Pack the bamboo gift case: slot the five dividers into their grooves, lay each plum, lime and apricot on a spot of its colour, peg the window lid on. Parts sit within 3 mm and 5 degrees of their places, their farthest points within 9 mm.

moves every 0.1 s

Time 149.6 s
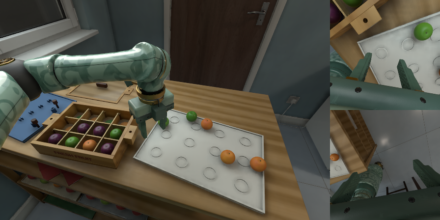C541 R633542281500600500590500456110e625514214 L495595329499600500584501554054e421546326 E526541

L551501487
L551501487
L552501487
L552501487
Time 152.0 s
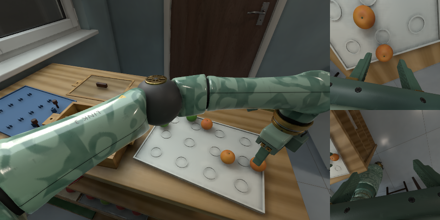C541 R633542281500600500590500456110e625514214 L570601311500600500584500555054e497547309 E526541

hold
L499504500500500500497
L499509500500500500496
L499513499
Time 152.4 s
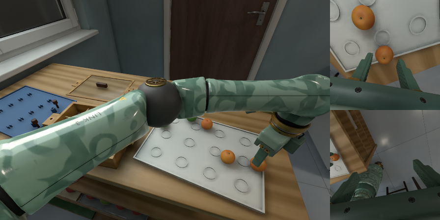C541 R633542281500600500590500456110e625514214 L570603311500600500584500555050e497548309 E526541

L500515499500500500497
L500514499
L500511499500500500497
L499506500
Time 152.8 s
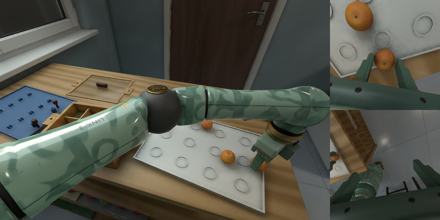C541 R633542281500600500590500456110e625514214 L570609311500600499584501555044e498552308 E526541

L499501500500500500497
hold
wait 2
L500499500500500500497
L500499500500500500496
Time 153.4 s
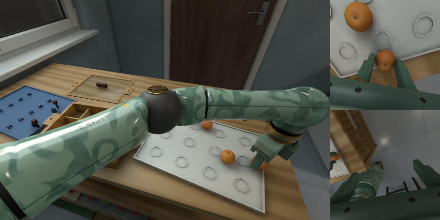C541 R633542281500600500590500456110e625514214 L570609311500600499584501555040e498552308 E526541

L499499499500500500509
L499500499500500499509
hold
L500499500
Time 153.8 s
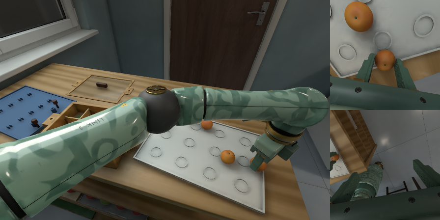C541 R633542281500600500590500456110e625514214 L570609311500600499584500555041e497553309 E526541

hold
hold
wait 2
L500491499
L500481500
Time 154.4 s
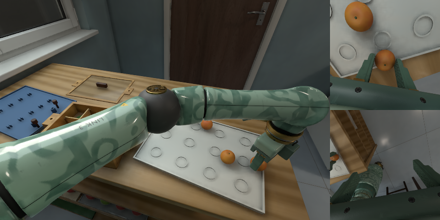C541 R633542281500600500590500456110e625514214 L570608311500600499584500555040e497552309 E526541

L498467501
L495457501
L483458504
L468467508
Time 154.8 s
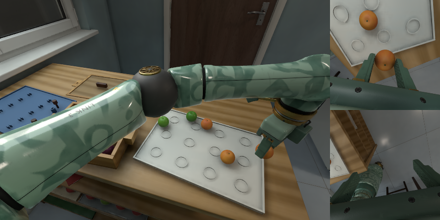C541 R633542281500600500590501456110e625514214 L567592312501600500584500555041e494543313 E526541

L456482510
L450495511
L448500512
L448501512500500501500
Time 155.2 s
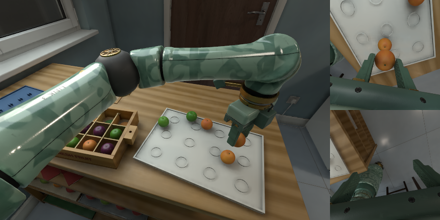C541 R633542281500600500590501456110e625514214 L547587317501600500584499555041e474540324 E526541

L447502511
L447502511
L447502512
L447501512
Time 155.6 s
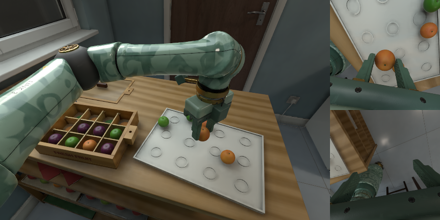C541 R633542281500600500590501456110e625514214 L524588322501600500584499555041e452541329 E526541

L448501512e449506500
L447501512
L447502511
L447502511
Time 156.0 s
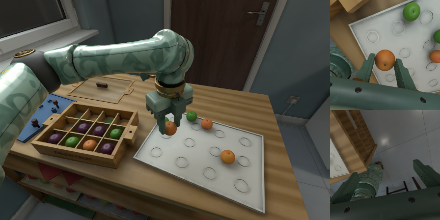C541 R633542281500600500590501456110e625514214 L502588328501600500584499555041e429543328 E526541

L448502511
L448502512
L448501512
L448501511
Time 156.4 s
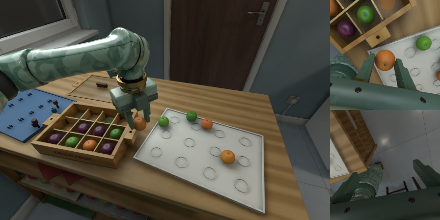C541 R633542281500600500590501456110e625514214 L479589333501600500584499555040e408544321 E526541

L448501511
L447501511
L448501511
L448500512
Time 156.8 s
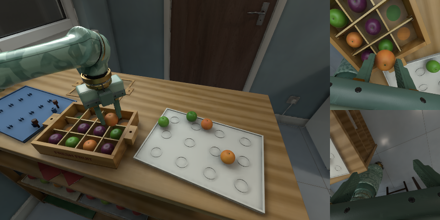C541 R633542281500600500590501456110e625514214 L457589338501600500584500555040e391544308 E526541

L449500512
L449501511
L449501511
L448501511
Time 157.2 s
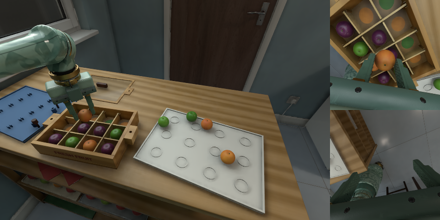C541 R633542281500600500590501456110e625514214 L434590344501600499584500555040e380542296 E526541

L450502511
L454505510
L468508507
L482510504
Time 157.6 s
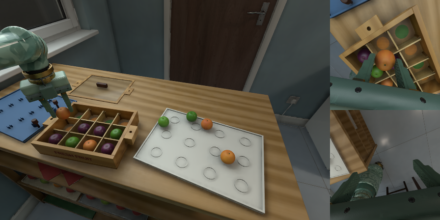C541 R633542281500600500590500456110e625514214 L416592348501600499584500555040e376540288 E526541

L493507501
hold
hold
hold
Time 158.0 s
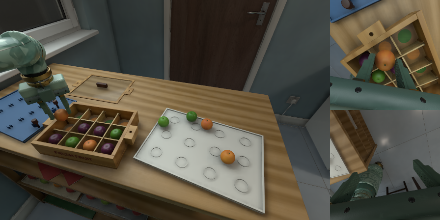C541 R633542281500600500590500456110e625514214 L414594348500600500584500555040e375539287 E526541

hold
hold
hold
L501499500
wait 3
L500507499
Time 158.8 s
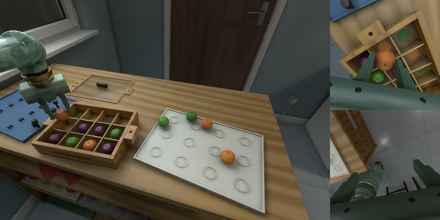C541 R633542281500600500590500456110e625514214 L414594349500600500584500555040e375539287 E526541

L500515499
L499520499
L499521499
L500518499
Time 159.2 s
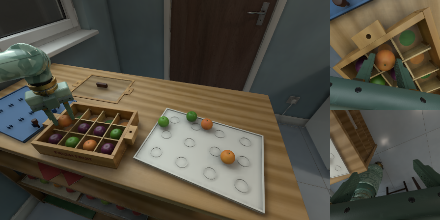C541 R633542281500600500590500456110e625514214 L414602348500600499584500555040e375540287 E526541

L500514499
L500512499
L500510500
L500506500
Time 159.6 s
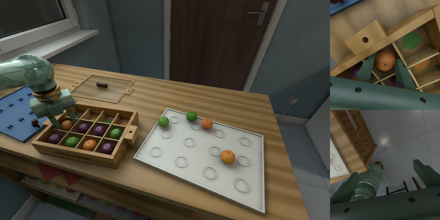C541 R633542281500600500590500456110e625514214 L414608348500600500584500555040e376541288 E526541

hold
hold
L500500499500500500510
L500500499500500500503
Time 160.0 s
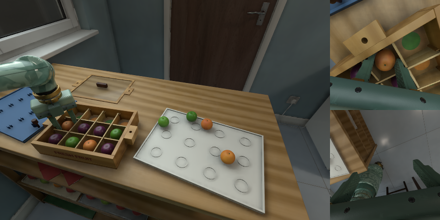C541 R633542281500600500590500456110e625514214 L414608348500600500584500555044e376541288 E526541

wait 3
L500500500
hold
hold
L500493500
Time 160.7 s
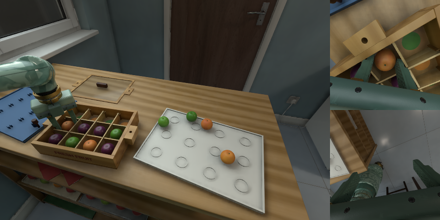C541 R633542281500600500590500456110e625514214 L414608348500600500584500555043e376541288 E526541

L501483499
L504469498
L510461497500500500510
L525471494
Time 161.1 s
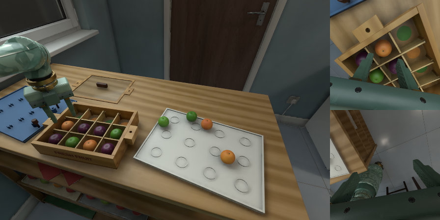C541 R633542281500600500590500456110e625514214 L417595347500600500584500555054e375540288 E526541

L541486491
L549496489
L551501488
L550502489
